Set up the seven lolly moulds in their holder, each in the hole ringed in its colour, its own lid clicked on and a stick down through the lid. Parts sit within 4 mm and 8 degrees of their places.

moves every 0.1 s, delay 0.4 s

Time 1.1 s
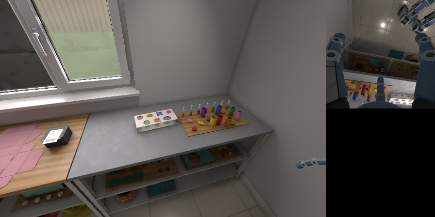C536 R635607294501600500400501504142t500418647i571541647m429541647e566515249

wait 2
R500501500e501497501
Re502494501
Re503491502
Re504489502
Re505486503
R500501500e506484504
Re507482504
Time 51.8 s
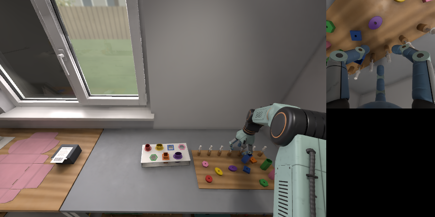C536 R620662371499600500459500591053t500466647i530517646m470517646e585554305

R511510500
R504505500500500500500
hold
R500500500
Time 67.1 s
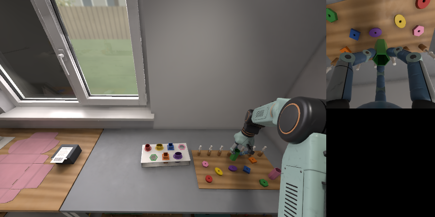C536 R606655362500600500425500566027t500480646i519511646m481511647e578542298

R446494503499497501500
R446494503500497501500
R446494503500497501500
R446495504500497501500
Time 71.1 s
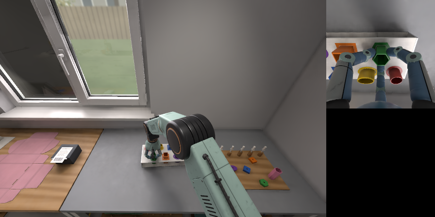C536 R485677370499600499411500546027t500480646i520511646m481511646e518563308

Rt500506498i492496497m508495497
R500501500t500502499i497499499m503499499
R500500500t500499500i501501500m499501500
R500499500t500497500i503502500m497502500
R500496500t500495500i504502500m496502500
R501491500t500486500i511507500m489506500
R503486500t500488500i508505500m491505500
R510477499500499500500
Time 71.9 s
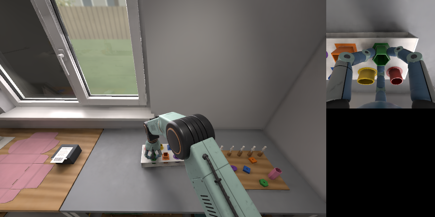C536 R485677370499600500411500546030t500478646i521512646m480512646e518563308

R519470497
R533469495
R543472494499499500500
R550477493499498500500
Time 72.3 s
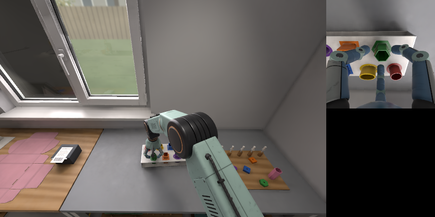C536 R486672370499600500411500546053t500465646i530517646m471517646e519561307

R552483492500498499500
R553487492500498499500
R554490492
R555493493499498500500
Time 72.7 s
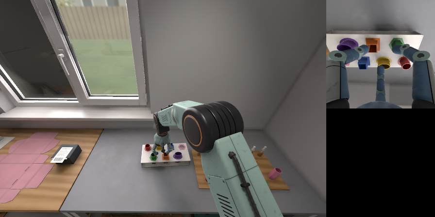C536 R502660368499600500410499544055t500464646i530518646m469518646e527549303

R555495493
R555496492500498499500
R555497492500498499500
R554499492500498499500
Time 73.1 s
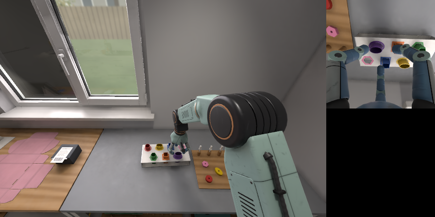C536 R525654364499600500409499542055t500464646i531518646m469518646e539539298

R554500492500498499500
R555500492500498499500
R555501492
R554503493500498500500
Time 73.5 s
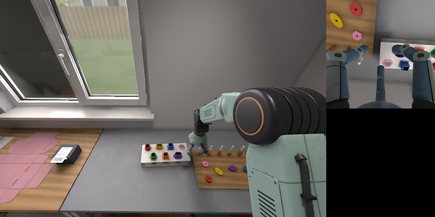C536 R549653361499600500408499539055t500464646i531518646m469518646e551535295

R555503492
R555503492500498499500
R555504492500498499500
R555506492500498499500
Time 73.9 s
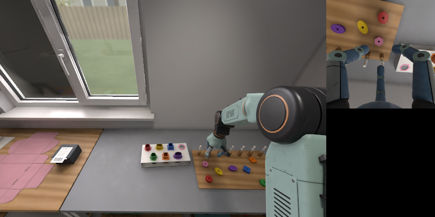C536 R573653358499600500407499536055t500464646i531518646m469518646e561534293

R555506493500498499500
R554506493500498499500
R555507492500498499500
R554507492500498500500
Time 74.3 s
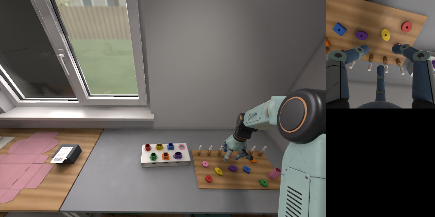C536 R597655354499600500406499533055t500464646i531518646m469518646e572536293

R554507492
R555509492501498499500
R554510493
R553510493500499499500
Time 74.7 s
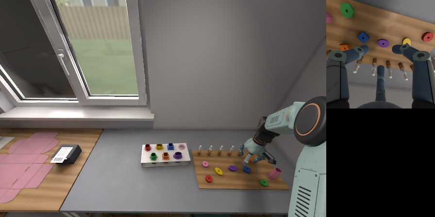C536 R621658351499600500405500530055t500464646i531518646m469518646e584540293

R552511493500499499500
R548512493
R541512494500499499500
R528511496
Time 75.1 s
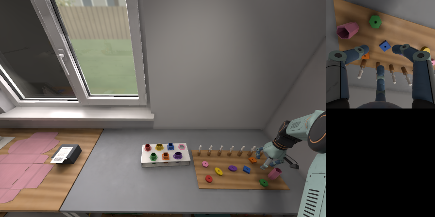C536 R645662347499600500404499528055t500464646i531518646m469518646e597549293

R515509498
R506504499
hold
R500500500
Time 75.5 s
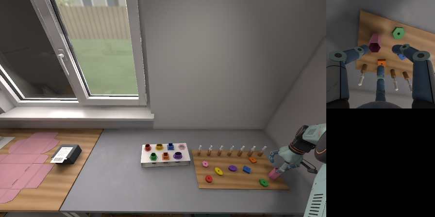C536 R664667345499600499404500526055t500464646i531518646m469518646e609560293

hold
R500501500t500504500i496498500m504497500
R500505501
R501510501t500504500i496498500
